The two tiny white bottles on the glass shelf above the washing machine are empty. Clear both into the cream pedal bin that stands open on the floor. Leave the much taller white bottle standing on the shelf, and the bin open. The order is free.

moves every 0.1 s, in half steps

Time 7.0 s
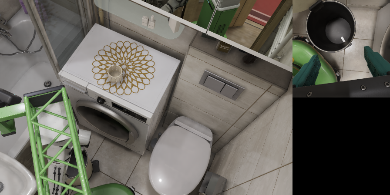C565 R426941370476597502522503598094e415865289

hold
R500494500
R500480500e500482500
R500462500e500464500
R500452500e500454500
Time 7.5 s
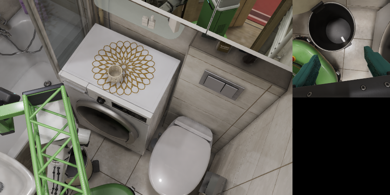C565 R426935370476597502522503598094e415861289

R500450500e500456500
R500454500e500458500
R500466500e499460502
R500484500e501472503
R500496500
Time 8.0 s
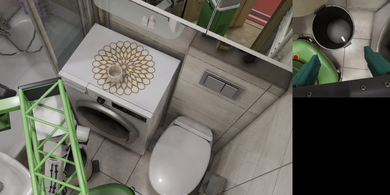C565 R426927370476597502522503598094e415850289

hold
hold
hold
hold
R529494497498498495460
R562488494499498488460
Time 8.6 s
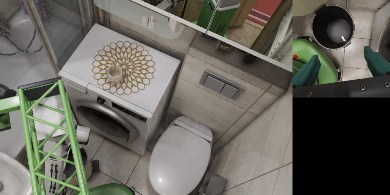C565 R428926369478597502521503598094e416851290

R590484491498498483460
R606482487495500479460
R616478486493500478460
R617476484493502478463
R616476486493504478500
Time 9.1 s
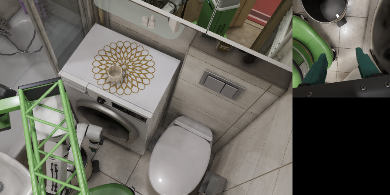C565 R455921366495600498522503598056e420854293

R614476485493504478500
R614474485494506481500
R614470485494508481500e528520528
R614466485497508480500
R611464486497508480500
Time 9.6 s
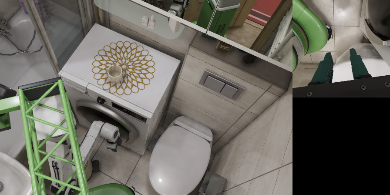C565 R486914362512599493528503596037e426859300

R609462489499508481500
R610458492500508482500
R608452491502508483500
R605448494505508482500
R603444497507508481500e533520567
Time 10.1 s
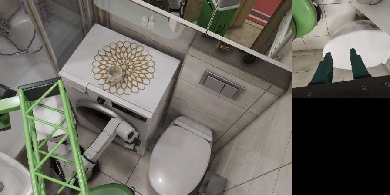C565 R515902360527596493535497593037e433865315

R601440501509510482500e534520583
R596434510514514482500
R589428519519518481500
R574424532520522479500
R559420542519526481500
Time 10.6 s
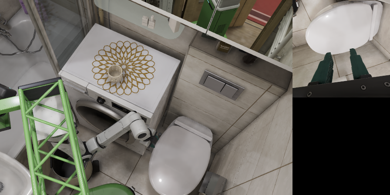C565 R538885364541591501546478586037e441869347

R549418553520528483500
R545420557521530486500
R539424563522532489500
R535428568520532492500
R531434575522530498500
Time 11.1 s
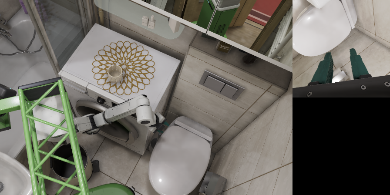C565 R549864379551586505564458564037e449859381

R527438577522530500500
R522440584523530503500
R516438587524530506500
R510438589524528506500
R506436593524528506500
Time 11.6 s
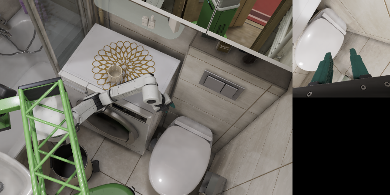C565 R554848402550586510580450534037e456843404

R498436594526526507500
R492434593527526505500
R486434592527526505500
R480434591528526508500
R475434591528524508500
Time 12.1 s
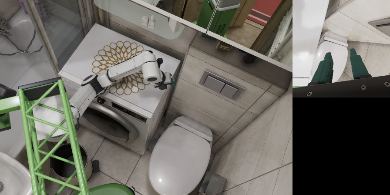C565 R552831427548586519587451501037e454825419

R471434591528522508500
R465434590529522509500
R462434586528522510500
R460432585526520511500
R459430583524518510500
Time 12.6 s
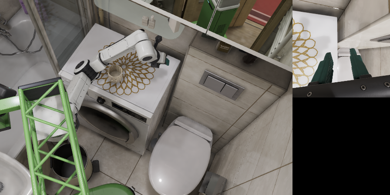C565 R542813450545584531588463471037e446809429

R456428581523516512500
R453428577522514514500
R451426576521514516500
R451426573520514517500
R446426573519510519500
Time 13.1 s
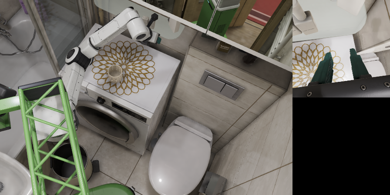C565 R530794471539582541587482453037e438791435

R447428567516508522500
R453438555512506520500e478424507
R464454540508504515500e482434504
R479474523504502509500
hold
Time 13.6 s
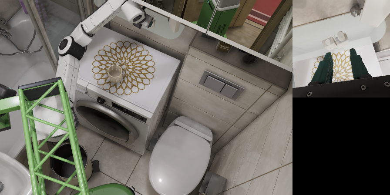C565 R519780484529583547585500448037e434775436

hold
hold
hold
R515506515
R530512529
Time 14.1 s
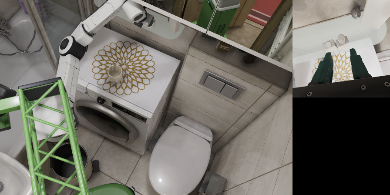C565 R521781486529583547585500448037e435775436

R535514536500502500500
R529510535
R520506531
R516504522
R510502512
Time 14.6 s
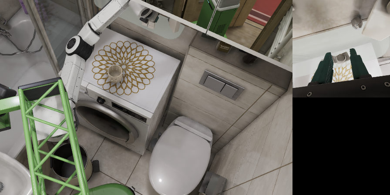C565 R527783494529583547585500447037e443773435

hold
hold
R497500501500500500463
hold
hold
hold
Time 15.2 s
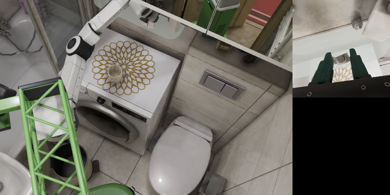C565 R527783494529583547585500447032e443773435

hold
hold
hold
hold
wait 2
R502490496
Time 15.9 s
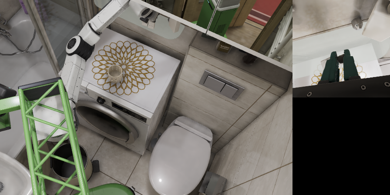C565 R527783494529583547585500447015e443773435

R500482491
R500480470
R497486449
R498492427
R497500419
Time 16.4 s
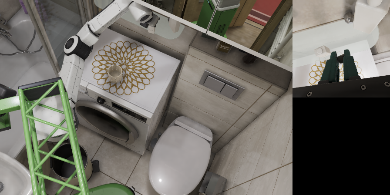C565 R527780482530583547585500447015e441773436

R497502444
R498502478
hold
hold
hold
hold
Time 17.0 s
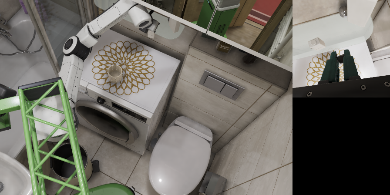C565 R526780477529583547585500447015e440775436

R502514479503504499500
R505534455505508496500
R506552433504510493500
R506558420503512495500
R504562410500512496500
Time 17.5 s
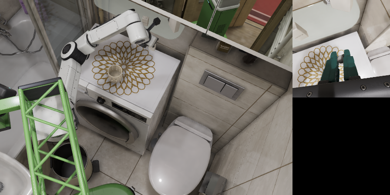C565 R528792462537580547580499440015e435785436

R501564408498512495500
R499564407496514495500
R497564406495514497500
R494564407492512498500
R491564405488512496500
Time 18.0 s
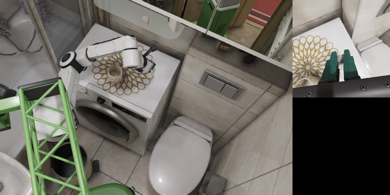C565 R527809437545581539573493432015e431801433

R489564404486514497500
R486562405483514498500
R485562404479514501500
R480560404478512500500
R477562405475512500500
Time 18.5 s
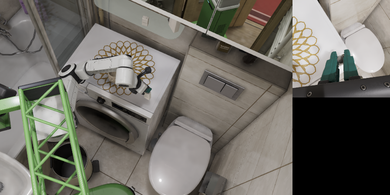C565 R523826411550585519564479426015e428818426

R475562406474510502500
R471564408471506503500
R465568412469504507500
R461572419469500508500e464558452
R460576425468494510500e455544456
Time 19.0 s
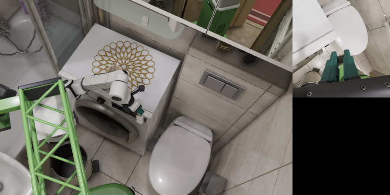C565 R514844388546588494563462432015e422835414

R457580435468488513500e453546448
R455582443471484517500e455552436
R454578454475480518500
R452574462476478519500
R449568471481474519500
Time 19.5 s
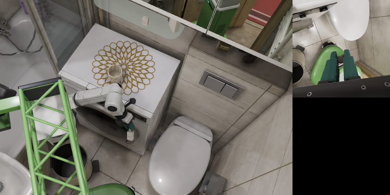C565 R502865375536591479579458455015e409848397

R445562480485472519500
R439556486488472519500
R436552494488470519500
R434550497490470520500e435492460
R432548496490470520500e437490461
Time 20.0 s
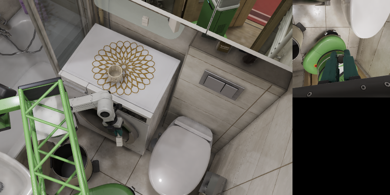C565 R486880372527594477594469483015e392849385

R432546496490470520500e440486464
R432546496490470520500e444484464
R434548497489470521500
R436550498487470520500
R436552501487472520500
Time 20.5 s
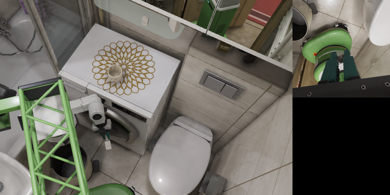C565 R468894371516595473598487512015e378844376

R436554503489472521500
R439558504489472521500e475492466
R439564504488474523500e483496468
R440568507486474522500e488500476
R440570512488474523500e494504477
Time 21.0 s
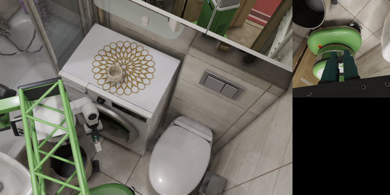C565 R452911372505594465592509537015e371842368

R439574513488474523500e502514470
R439578513488474523500e508514472
R438582511488474523500e509514482
R436584510490474524500e513514489
R438588506491474522500e517518489
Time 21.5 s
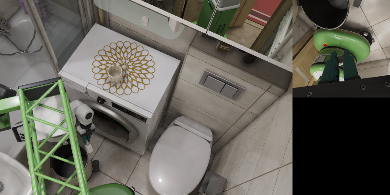C565 R435933375495589455577533556015e373846362

R437588503492474520500
R440590498494474520500
R442592495496474521500
R447592488500474518500
R450594483503476515500
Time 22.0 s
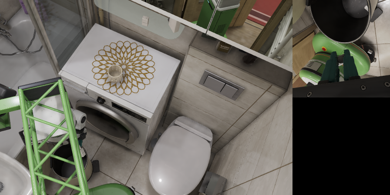C565 R420958373492586449554547570015e380852360

R451594477506478514500
R456594472509478514500
R460596468513480514500
R464596465519482512500
R466594462523482512500
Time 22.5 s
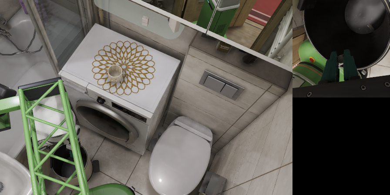C565 R409984365490590457534544583015e391859355

R468592458528482512500
R475586458531486509500
R477574461534488509500
R484554469529490506500
R493534478522494505500
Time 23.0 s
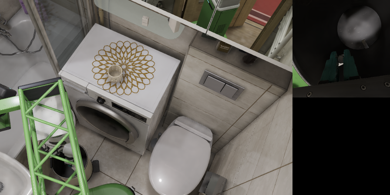C565 R403999355487597480520522595015e404864349

R497518489512498502500
hold
hold
hold
hold
R500502500e499502497
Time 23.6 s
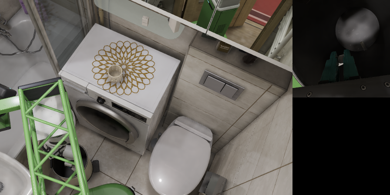C565 R403999354487598483520519596015e406865349

R500508500e497510496
R502520501e498520499
R500532500e498532499
R500542500e505542503
R500550500e523548516
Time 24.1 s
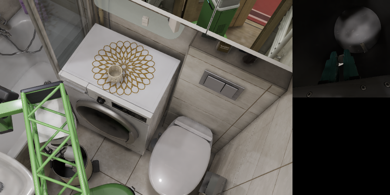C565 R403999354487598483520519596015e407872349

R500552500e534548526
R500548500e519546515
R500542500e500544500
R500542500e498542499
R500542500e502542501
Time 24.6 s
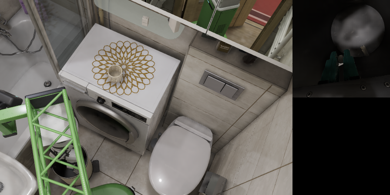C565 R403999354487598483520519596015e411884352

R500544500e508544506
R498540499e496542495
R500540500e499542497
R500538500e496540495
R501540498e500540500
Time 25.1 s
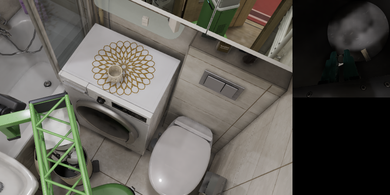C565 R403999354487598483520519596015e411895352

R500540500e501542503
R502540501e500542500
R500540500e502542501
R498540499e502542501
R500540500e500540500
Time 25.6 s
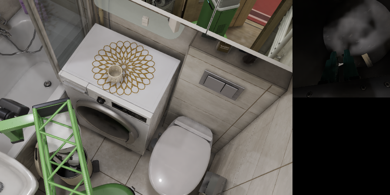C565 R403999354487598483520519596015e411906352

R500540500e494540495
R500536500e479538484
R500528500e462534473
R500516500e475520483
Re494508495
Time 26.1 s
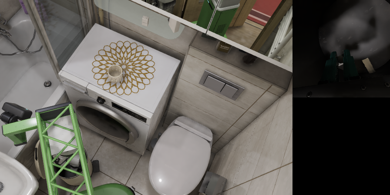C565 R403999354487598483520519596015e406915348

hold
hold
hold
R500500500500500500539
hold
hold
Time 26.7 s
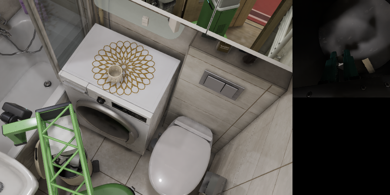C565 R403999354487598483520519596019e406915348

hold
hold
hold
hold
hold
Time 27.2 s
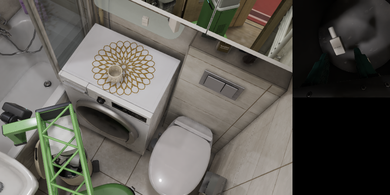C565 R403999354487598483520519596054e406915348

hold
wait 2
R500492500e500494500
R500482500e500482500
R500470500e500470500
R500460500e496460498
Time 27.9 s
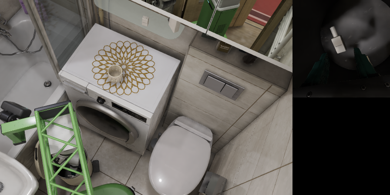C565 R403999354487598483520519596054e406911348

R500450500e484454492
R500446500e475450487
R501450498e486454493
R500456500e500458500
R502458501e504458502
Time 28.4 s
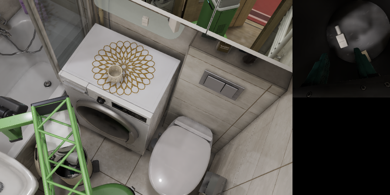C565 R403999354487598483520519596054e403899346

R500458500e500458500
R500456500e496458498
R500458500e502458501
R500458500e504458502
R501458498e502458501
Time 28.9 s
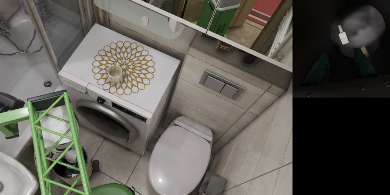C565 R403999354487598483520519596054e403888346

R500456500e498458499
R500458500e500458500
R500460500e502460501
R500458500e498460499
R500458500e498458499
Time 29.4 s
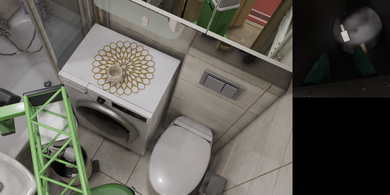C565 R403999354487598483520519596054e402877346

R500458500e500458500
R502460501e505460503
R500464500e512462506
R500470500e527466514
R500480500e523478512
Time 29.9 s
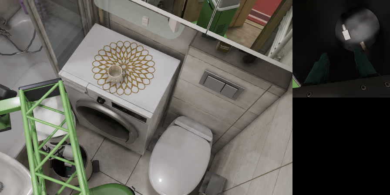C565 R403999354487598483520519596054e405866348

hold
hold
R500500500
hold
hold
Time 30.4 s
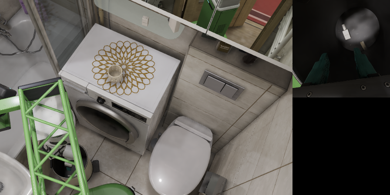C565 R403999354487598483520519596054e406865348

R510486512492498498500
R525470526485496494500
R537448542478498491500
R547430552475502487500
R551418554478504486500
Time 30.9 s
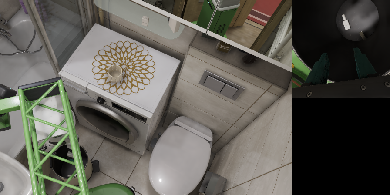C565 R411992363494594468521533592054e399863349

R551412549481506488500
R548408546488510489500
R548408543490510488500
R548406538494510490500
R547404536497512489500
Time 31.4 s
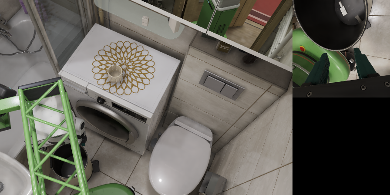C565 R424968375500592460533538587054e387857352

R547400531499512488500
R547400527500510487500
R547398522502510488500
R544398519505510487500
R543398518507510486500e473480500
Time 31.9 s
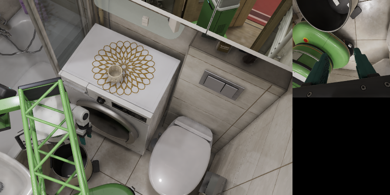C565 R436941381506592462545531584054e377850354

R543396518507510486500e478482500
R543396518508512484500e479482505
R541396517508512484500e481484510
R541396517508514484500e485486512
R540394519511516483500e489486517
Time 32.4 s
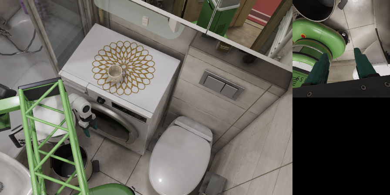C565 R447913386515594469558517579054e372846356

R539394520511518483500e492488520
R536394521513518484500e495490527
R534396525515520483500e499490533
R535396527516524481500e502492539
R535398532518526482500e507492547
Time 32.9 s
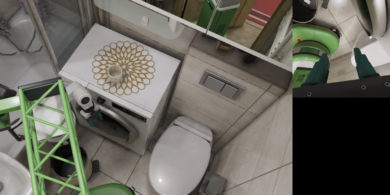C565 R456885392524595478574497567054e370843363

R533400535520526483500e509488552
R532406539523526485500e507480560
R531414545525526486500e496456577
R531422552524524488500e498450582
R534426556526524489500
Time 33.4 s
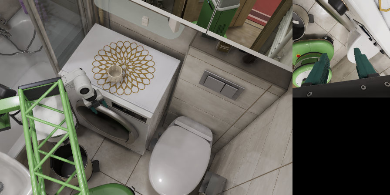C565 R463862403531595492586476545054e371834381

R537428562528524490500
R541428569530524491500
R544430575531524493500
R547432579530522495500
R549432580530522500500
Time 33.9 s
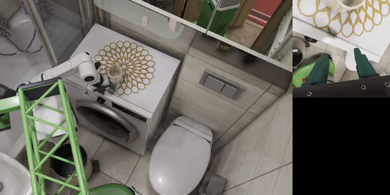C565 R474844422536593509591463517054e377823402

R550432582529520504500
R550434582529518506500
R550436582528516508500
R550436582528514512500
R551436580525514513500
